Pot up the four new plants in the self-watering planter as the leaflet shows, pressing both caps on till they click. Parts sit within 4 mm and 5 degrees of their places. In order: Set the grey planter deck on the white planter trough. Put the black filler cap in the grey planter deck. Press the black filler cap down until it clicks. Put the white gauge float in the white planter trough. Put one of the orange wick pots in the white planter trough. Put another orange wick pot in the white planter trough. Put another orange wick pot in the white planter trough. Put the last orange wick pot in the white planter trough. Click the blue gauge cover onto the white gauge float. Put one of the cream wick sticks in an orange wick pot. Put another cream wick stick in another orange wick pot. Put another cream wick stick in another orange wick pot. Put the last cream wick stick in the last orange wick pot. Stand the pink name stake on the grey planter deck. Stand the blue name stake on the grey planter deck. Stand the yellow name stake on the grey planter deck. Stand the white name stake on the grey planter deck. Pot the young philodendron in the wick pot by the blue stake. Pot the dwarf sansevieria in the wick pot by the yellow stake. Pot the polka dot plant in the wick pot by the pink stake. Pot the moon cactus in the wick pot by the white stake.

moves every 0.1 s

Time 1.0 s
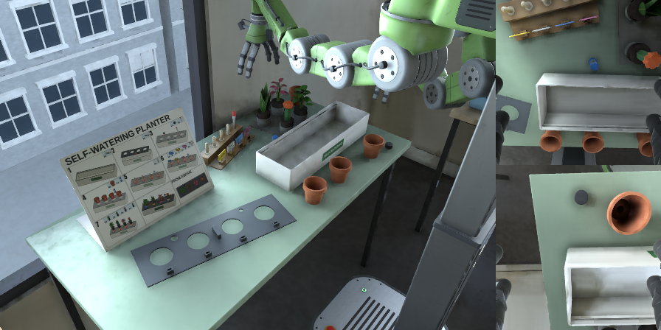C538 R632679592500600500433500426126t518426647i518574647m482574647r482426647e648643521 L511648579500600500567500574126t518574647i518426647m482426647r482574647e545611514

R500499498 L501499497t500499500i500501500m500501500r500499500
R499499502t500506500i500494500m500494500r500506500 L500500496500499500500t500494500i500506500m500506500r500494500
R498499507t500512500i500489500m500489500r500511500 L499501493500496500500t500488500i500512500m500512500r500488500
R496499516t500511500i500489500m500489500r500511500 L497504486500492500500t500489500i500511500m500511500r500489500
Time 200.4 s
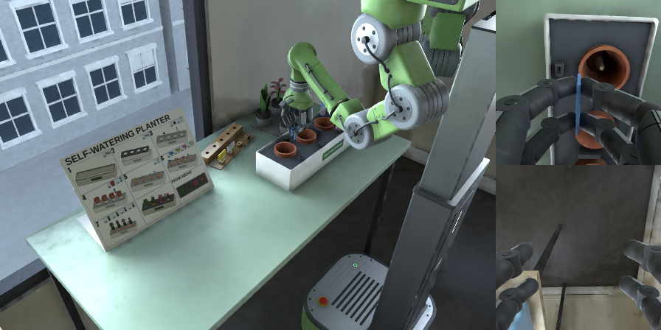C538 R677672646501600500426501567077t518454647i518547647m482547647r482453647e655634576 L543685537500600501426499567000t519506645i518494646m482494646r482506646e581644474

L520503481
L509509491499501499500
L503508497
L500503499499501499500
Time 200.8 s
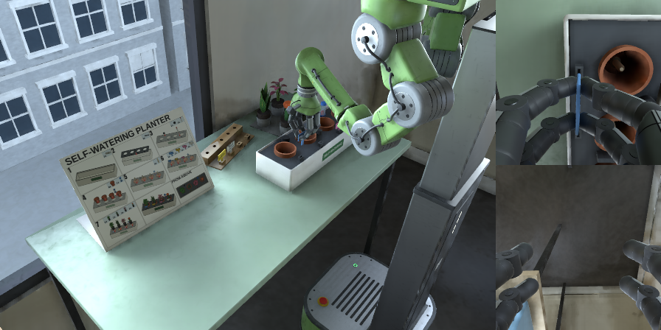C538 R677672646501600500426501567077t518454647i518547647m482547647r482453647e655634576 L547687533501600500428500569000t519506645i518494646m482494646r482506646e584645468

hold
hold
L500506498501498500500
L500513498501497500500
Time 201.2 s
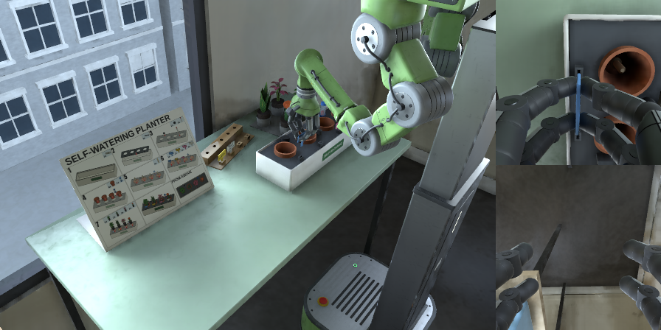C538 R677672646501600500426501567077t518454647i518547647m482547647r482453647e654634576 L547689533501600500427501568000t519506645i518494646m482494646r482506646e584645468

L499518499
L499519499
L500517499
L500514499
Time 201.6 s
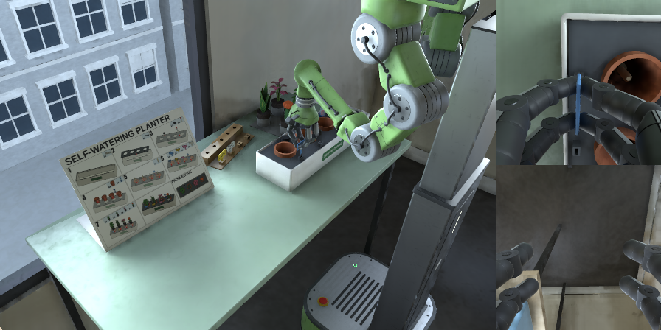C538 R677672646501600500426501567077t518454647i518547647m482547647r482453647e655634576 L547697533501600500426501567000t519506645i518494646m482494646r482506646e584649468

L500508499
hold
hold
hold
L500500499
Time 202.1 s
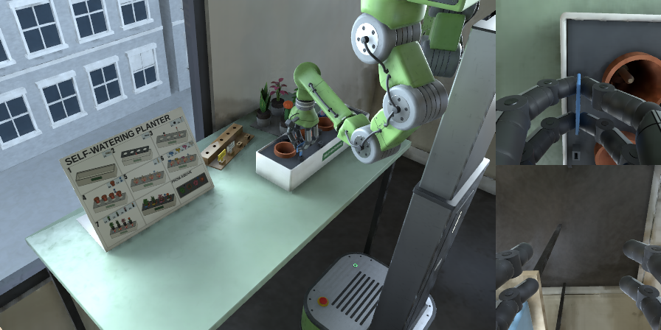C538 R677672646501600500426501567077t518454647i518547647m482547647r482453647e654634576 L547698533501600501426501567000t519506645i518494646m482494646r482506646e585650467

L500502499
L500504499
L500505499
L500505499
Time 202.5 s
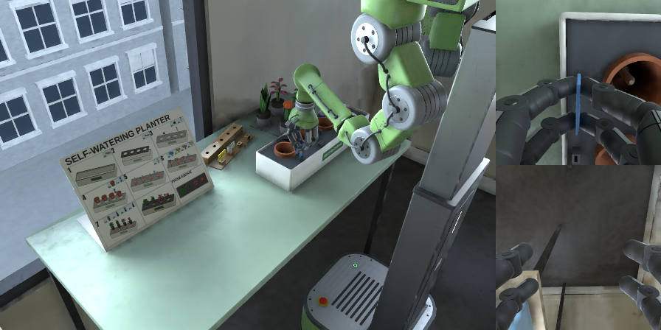C538 R677672646501600500426501567077t518454647i518547647m482547647r482453647e654634576 L547700533501600501426501567000t519506645i518494646m482494646r482506646e585651467

L500505499
L500505499
L500505498
L500505498
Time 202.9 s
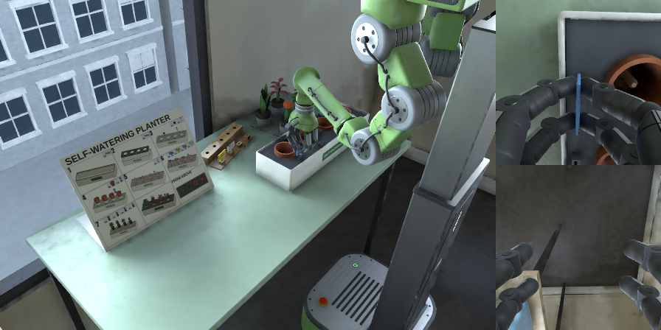C538 R677672646501600500426501567077t518454647i518547647m482547647r482453647e654634576 L547702533501600501426501568000t519506645i518494646m482494646r482506646e585652467

L500505499
L500502499
L500500499
L499500499
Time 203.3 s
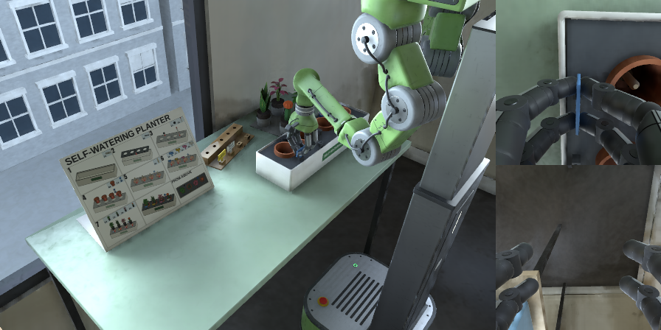C538 R677672646501600500426501567077t518454647i518547647m482547647r482453647e654634576 L547703533501600501426500567000t519506645i518494646m482494646r482506646e585652467

hold
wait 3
Lt500476485i500536475m500536474r500463473
L500500498t500488494i500519490m500519490r500480490
Lt500501500i500501500m500501500r500499500
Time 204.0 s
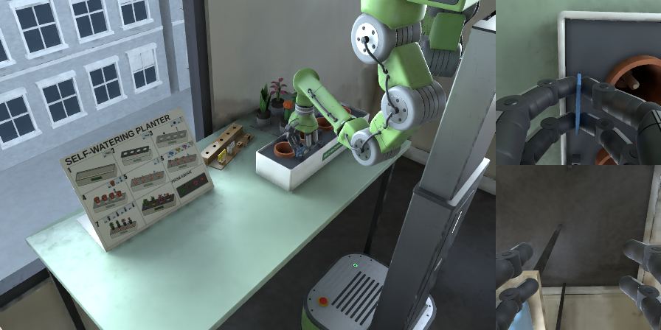C538 R677672646501600500426501567077t518454647i518547647m482547647r482453647e654634576 L547703533501600501426500567000t519507646i518493646m482493646r482506646e585652467

Li500499500m500499500r500501500
Lt500501500i500499500m500499500r500501500
Lt500501499i500499499m500499499r500501499
Lt500503499i500498499m500498499r500502499
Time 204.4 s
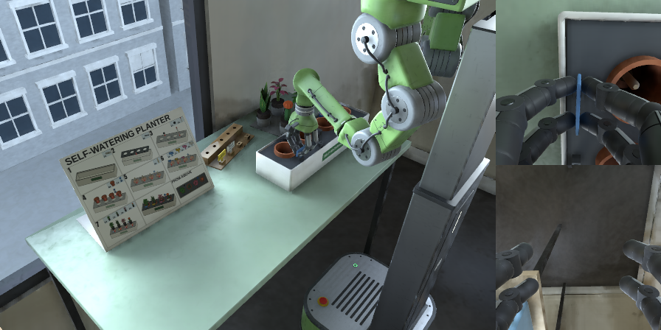C538 R677672646501600500426501567077t518454647i518547647m482547647r482453647e654634576 L547703533501600501426500567002t519509645i518491646m482491646r482509646e585652467

Lt500507500i500492500m500493500r500508500
Lt500507501r500508500
Lt500504502i500495501
Lr500502500
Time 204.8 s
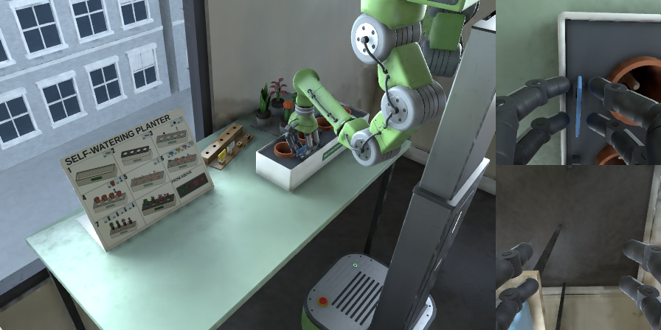C538 R677672646501600500426501567077t518454647i518547647m482547647r482453647e654634576 L547703533501600501426501567016t519516647i518484647m482484646r482516646e585652467

hold
hold
L500496499t500500499
L500490499
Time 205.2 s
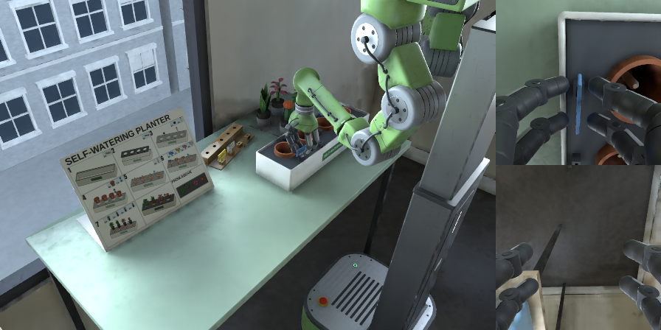C538 R677672646501600500426501567077t518454647i518547647m482547647r482453647e654634576 L547702533501600501426500567016t519516647i518484647m482484646r482516646e585652467

L496484500500499500500
L491478501t500501500i500499500m500499500r500501500
L480482505500498500500
L468492509500497500500
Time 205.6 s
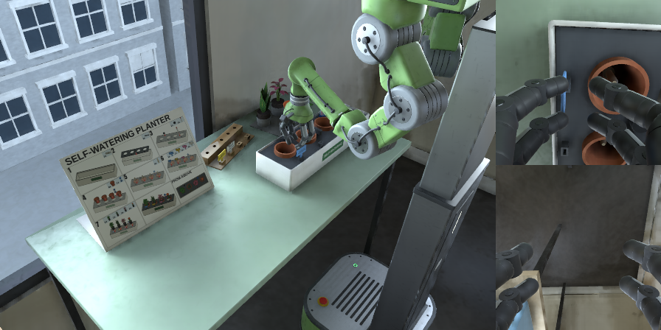C538 R677672646501600500426500567077t518454647i518547647m482547647r482453647e654634576 L541695535501600501425500566017t519516646i518483647m482483646r482517646e583649471

L459501512500496500500
L454507513500495501500
L453510513500495501500
L453510513500495501500
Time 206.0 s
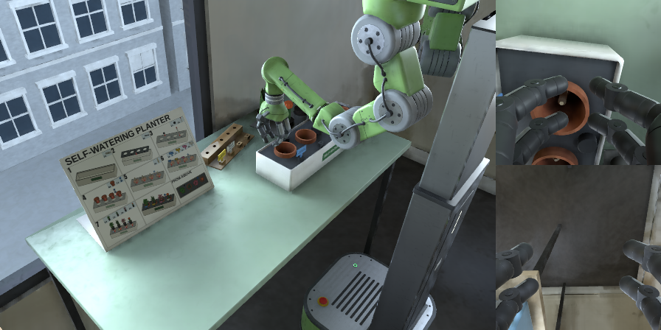C538 R677672646501600500426501567077t518454647i518547647m482547647r482453647e655634576 L521698541502600500420501560018t519517646i518483647m482483646r482517646e573650484

L453510513500495502500
L453510513500495502500
L453510512501495501500
L453510513501495501500
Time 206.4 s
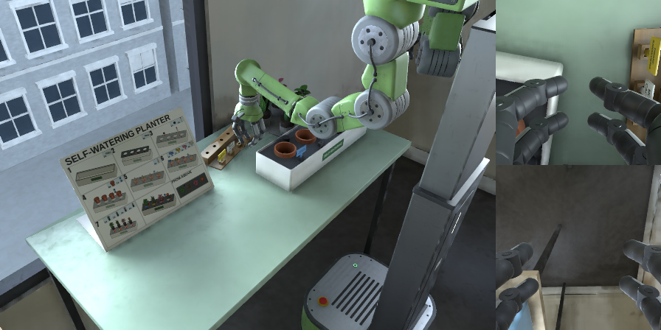C538 R677672646501600500426501567077t518454647i518547647m482547647r482453647e655634576 L500703547502600500416501554018t519517646i518483647m482483646r482517646e558649495

L454511513501496502500
L455513513501496502500
L460515511501496502500
L467517509501496502500
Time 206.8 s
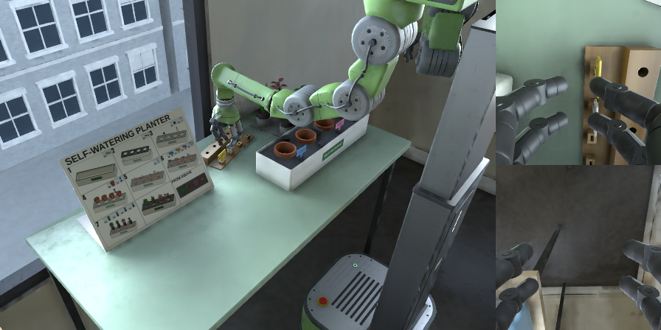C538 R677672646501600500426501567077t518454647i518547647m482547647r482453647e655634576 L481709553501600500413501549018t519517646i518483647m482483646r482517646e543645505

L479517506501497501500
L491514502
L498510500
hold
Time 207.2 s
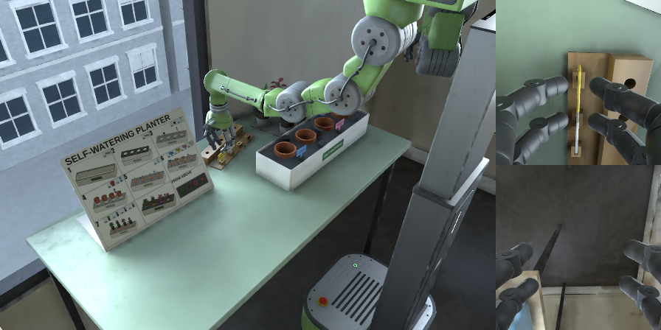C538 R677672646501600500426501567077t518454647i518547647m482547647r482453647e655634576 L477714554501600500412500547018t519517646i518483647m482483646r482517646e538643508

hold
hold
L501501499
L501505499
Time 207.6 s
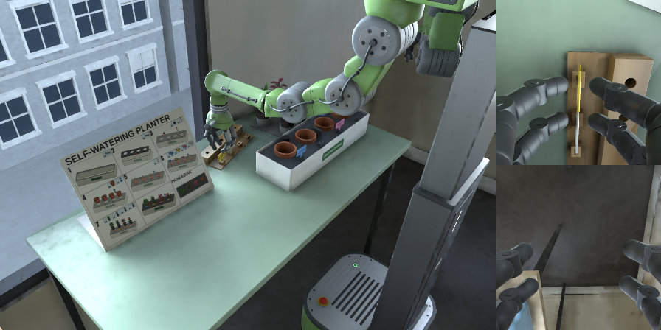C538 R677672646501600500426501567077t518454647i518547647m482547647r482453647e655634576 L477715555500600500412500547018t519517646i518483647m482483646r482517646e538644507

L501509500t500498500i500503500m500502500r500498500
L501514500t500497499i500505498m500505499r500496499
L500517500500500501500t500489496i500517493m500516494r500484494
L500515499t500499500i500502500m500502500r500499500
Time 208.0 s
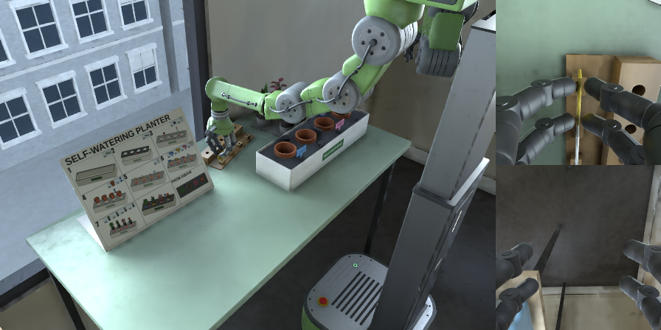C538 R677672646501600500426501567077t518454647i518547647m482547647r482453647e655634576 L477722555500600500412500547001t519510644i518493643m482492644r482509644e538644508

L500510499t500494498i500510497m500509497r500491497
Lt500504502i500493503m500494503r500506503
L501501499
Lt500505502i500492503m500493503r500506503
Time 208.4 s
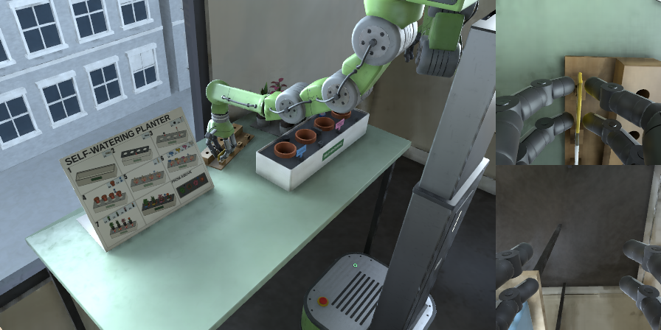C538 R677672646501600500426501567077t518454647i518547647m482547647r482453647e655634576 L477724555499600500412500547010t519513646i518488646m482487646r482513646e537645508

Lt500499501i500500501m500501501r500499501
Lt500496500i500504500m500505500r500495500
Lt500495500i500505500m500506500r500494500
Lt500495500i500505500m500506500r500494500
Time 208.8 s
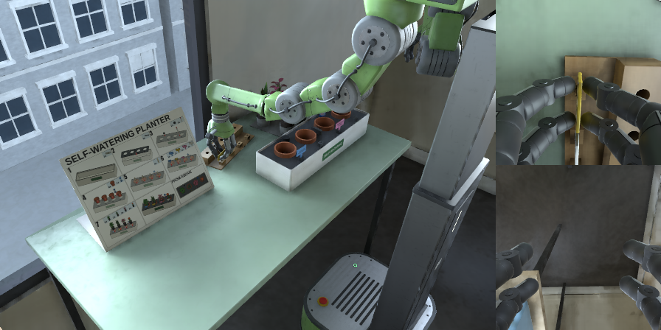C538 R677672646501600500426501567077t518454647i518547647m482547647r482453647e655634576 L477724555499600500412499547004t519510647i518490647m482491647r482509647e537645508

Lt500495500i500505500m500506500r500494500
Lt500495500i500505500m500502499r500499499
Lt500490495i500516492m500517491r500483491
Lt500480487i500530480m500531479r500469479
